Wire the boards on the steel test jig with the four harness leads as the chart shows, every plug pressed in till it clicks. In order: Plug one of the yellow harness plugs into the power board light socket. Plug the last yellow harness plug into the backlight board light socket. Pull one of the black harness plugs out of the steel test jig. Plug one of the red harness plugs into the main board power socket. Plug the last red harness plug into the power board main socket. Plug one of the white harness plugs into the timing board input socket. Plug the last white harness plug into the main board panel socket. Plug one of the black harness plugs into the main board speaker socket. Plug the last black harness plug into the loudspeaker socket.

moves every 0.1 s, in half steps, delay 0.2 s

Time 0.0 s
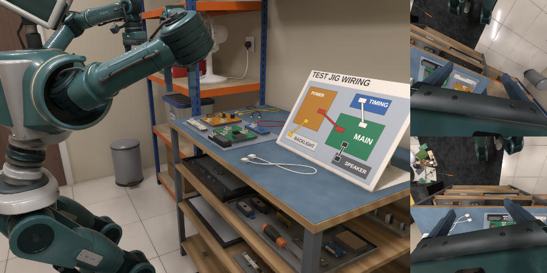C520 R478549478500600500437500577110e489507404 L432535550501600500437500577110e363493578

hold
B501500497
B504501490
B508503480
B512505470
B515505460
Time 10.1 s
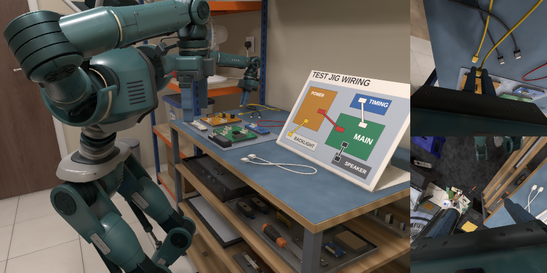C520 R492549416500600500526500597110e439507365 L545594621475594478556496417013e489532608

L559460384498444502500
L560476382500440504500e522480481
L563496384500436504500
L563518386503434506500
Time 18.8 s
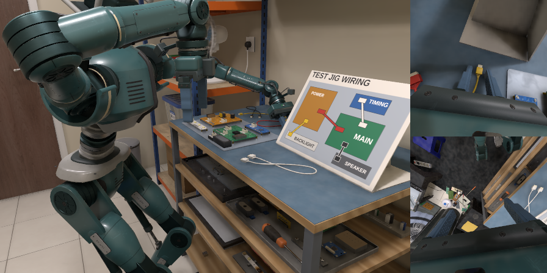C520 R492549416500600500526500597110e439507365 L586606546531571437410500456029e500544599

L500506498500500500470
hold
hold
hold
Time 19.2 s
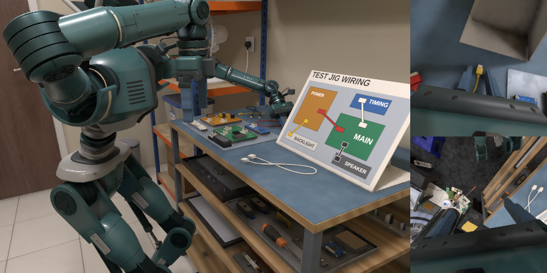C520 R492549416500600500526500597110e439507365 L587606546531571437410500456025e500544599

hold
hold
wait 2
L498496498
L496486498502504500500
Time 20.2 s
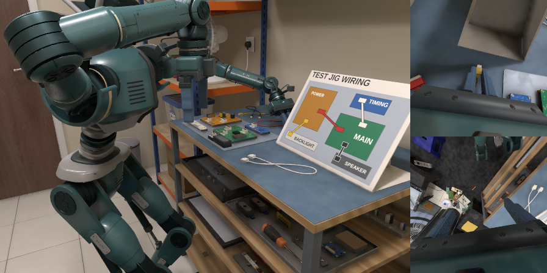C520 R492549416500600500526500597110e439507365 L585601546530572438409504460012e499542600

L457430491531540474500
L455440493535544472500
L459456497537546469500e478474515
L466470502539544469500
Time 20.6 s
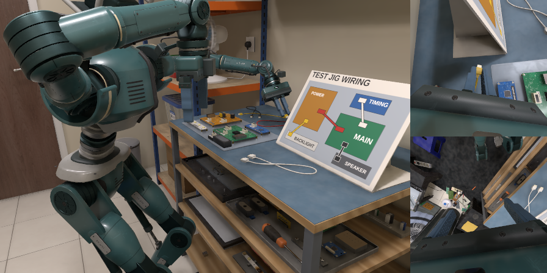C520 R492549416500600500526500597110e439507365 L576586544528579446404526488012e494536605

L472482503539544471500
L476492503539544471500
L482498500539544471500
L488500499539544471500
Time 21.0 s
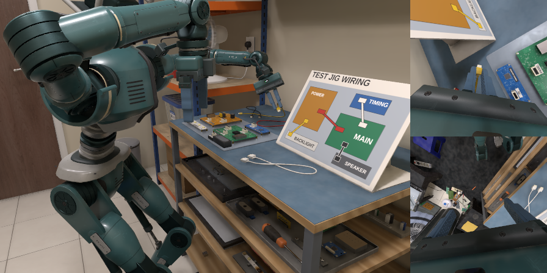C520 R492549416500600500526500597110e439507365 L569580544532586460416545530012e490532608

L494502497539546471500
L497502492537546471500
L499500488537546471500
L501498488537546469500
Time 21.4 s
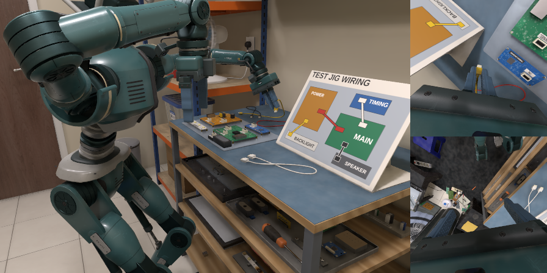C520 R492549416500600500526500597110e439507365 L567580544541588474443547568012e489531608

L504496485537546469500
L506496483537546469500
L506492479537546469500
L507490477534544468500
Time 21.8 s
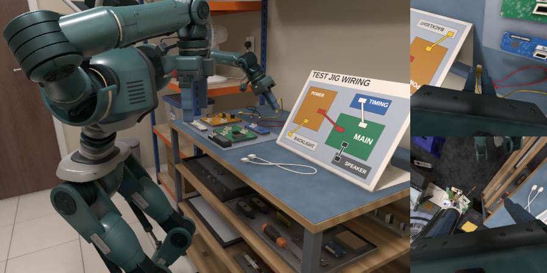C520 R492549416500600500526500597110e439507365 L567579541553583482481532593012e489531608

L508490479531538470500e504496498
L506490483525532477500e502492498
L504492485518524482500
L503496492511514489500
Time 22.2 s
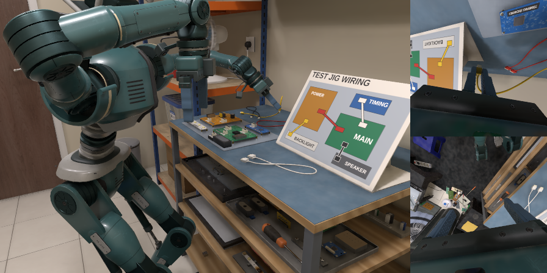C520 R492549416500600500526500597110e439507365 L569577536566574483516508598012e490531607

L502498496505508495500
hold
hold
hold
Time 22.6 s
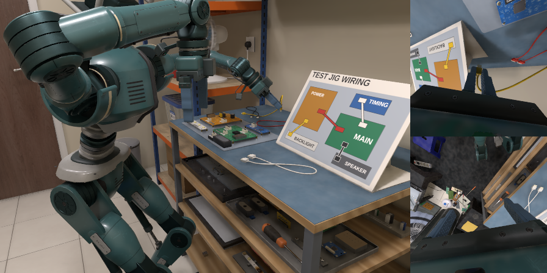C520 R492549416500600500526500597110e439507365 L569576534569570482526499596012e490531607

hold
hold
hold
hold
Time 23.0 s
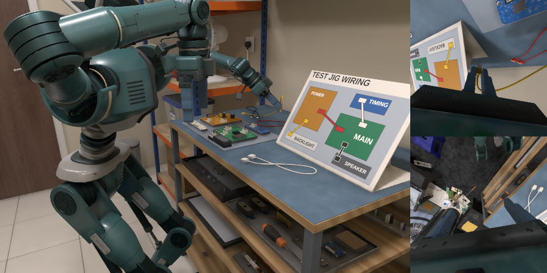C520 R492549416500600500526500597110e439507365 L569576534569570482526499597012e490531607

hold
hold
hold
hold
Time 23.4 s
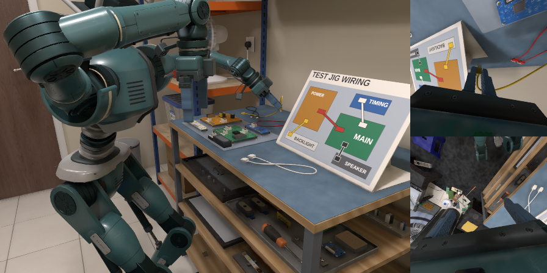C520 R492549416500600500526500597110e439507365 L569576535569570482526499597012e490531607

hold
B499499502
B498497509
L500498500 B497493521
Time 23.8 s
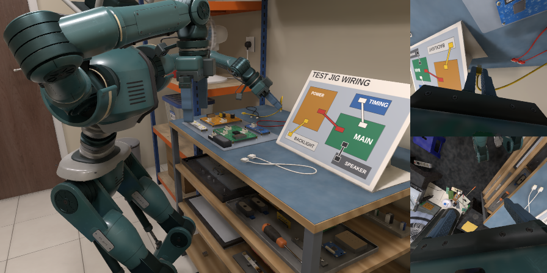C520 R492549416500600500526500597110e439507365 L569576535569570482526499597012e490531607

B495489534
B492484545
B491481554
B490478562
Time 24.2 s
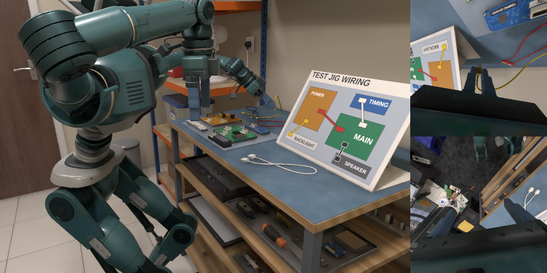C520 R495549419500600500518500598110e444507364 L563576543570570487519499598012e481531609

B489476570
B488474574
B488473576
B489473577
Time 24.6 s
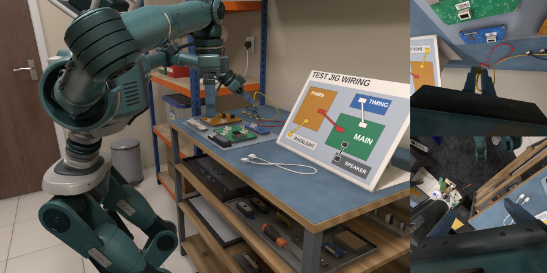C520 R501549427500600500499500600110e461507362 L544576561571570501499499600012e453531610

B489474575
B489476571
B490478565
B491480558
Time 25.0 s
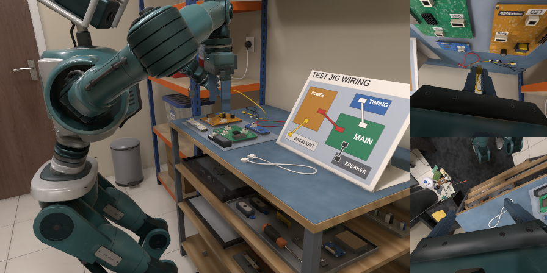C520 R506549437500600500476500597110e482507365 L517576578569570517476499597012e417531604

B492483549
B494487538
B496491526
B498495514
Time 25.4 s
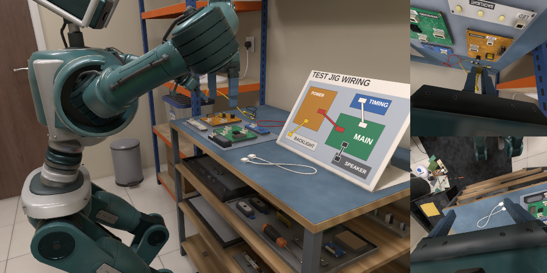C520 R509549445500600500460500592110e498507371 L496576585565570529461499592012e391531594

hold
hold
hold
hold
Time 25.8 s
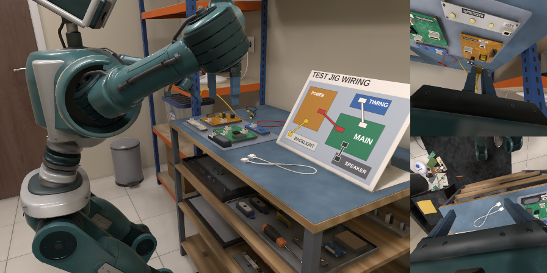C520 R509549447500600500457500590110e502507373 L491576587564570531457499590012e384531591

hold
hold
hold
hold
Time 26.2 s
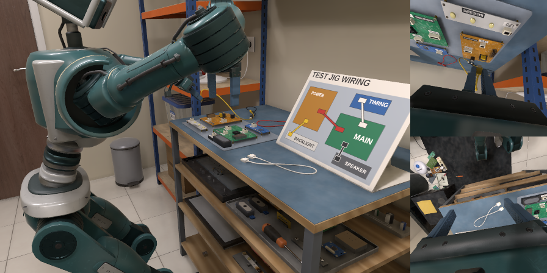C520 R509549447500600500457500590110e502507373 L491576587564570531457499590012e384531591

hold
L507506505
L514514512
L522528517
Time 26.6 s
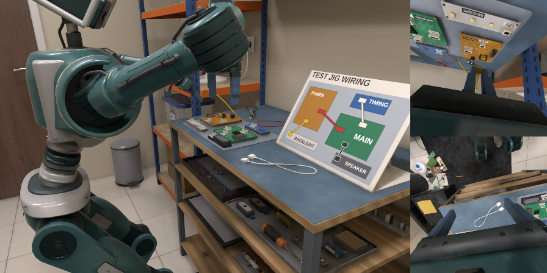C520 R509549447500600500457500590110e502507373 L491576587564570531457499590012e384531591

L527538521
L527544523
L525544523
L518536518
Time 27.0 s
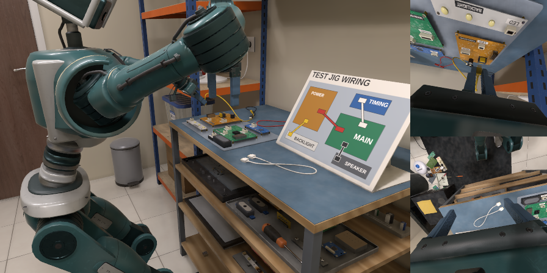C520 R509549447500600500457500590110e502507373 L496583591564570531457499590012e388531591

L511526509
L506512503
hold
hold
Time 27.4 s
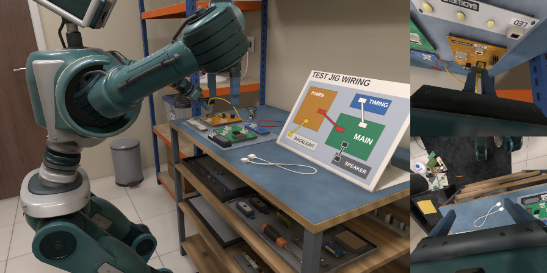C520 R509549447500600500457500590110e502507373 L500590594564570531457499590012e393533591

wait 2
L500510498
L499520494500498498500
L499526492
L499528492502500498500
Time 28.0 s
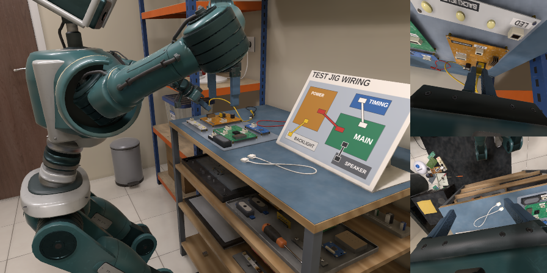C520 R509549447500600500457500590110e502507373 L500591594564570531457499590012e394534591

L499522494
L500516498
L500510500
L500510500
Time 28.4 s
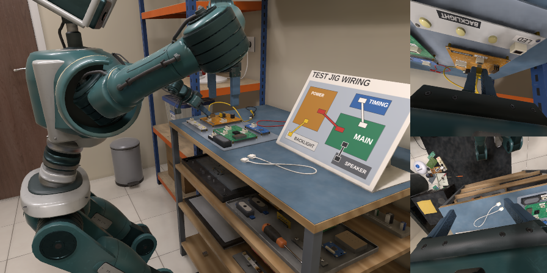C520 R509549447500600500457500590110e502507373 L500596592565569532457499590012e395536591

L500510498506500503500
L500508498511500507500
L500510500505500505500
L500510500496500500500
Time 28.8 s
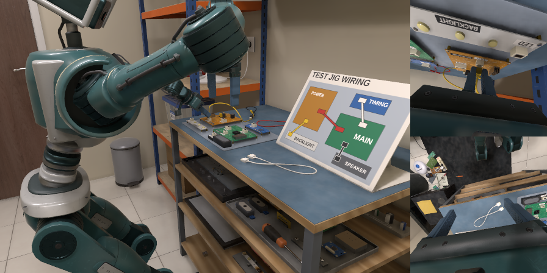C520 R509549447500600500457500590110e502507373 L500597592565568533457497590012e395537591

L498512502485500494500
L498514502479500492500
hold
L498512500498500502500
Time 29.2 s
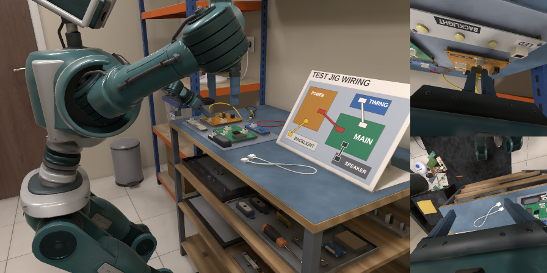C520 R509549447500600500457500590110e502507373 L500598592566568532457499590012e395537591

L500512500505500505500
L500512500507500507500
hold
hold
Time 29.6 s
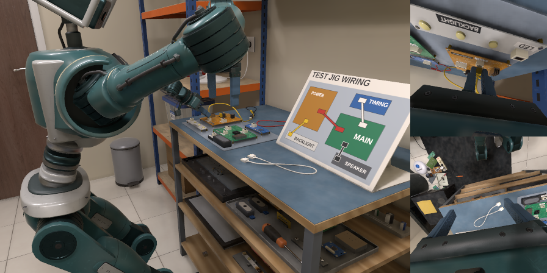C520 R509549447500600500457500590110e502507373 L500598592567568530457503590012e394537591

hold
L500514500509500507500e518494500
L500516498515500510500
hold
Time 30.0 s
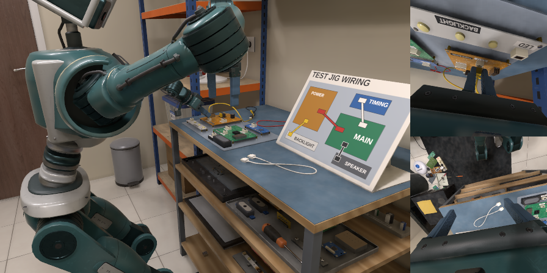C520 R509549447500600500457500590110e502507373 L500598592566568532457500590012e394537591

L498518500498500504500
L498518502490500499500
L498518502483500496500
L498518502479500494500
